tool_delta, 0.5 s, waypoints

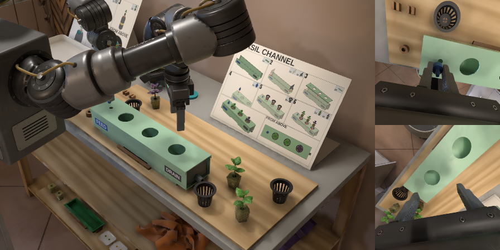R -27 687 1016, 0 100 0, -22 0 97, 82. L -261 745 1228, -1 100 0, 70 1 -71, 20. Base. Camera 1682, 0 57 82, 100 0 0

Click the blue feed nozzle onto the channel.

R501501500 L501510500499500500489 B500500500
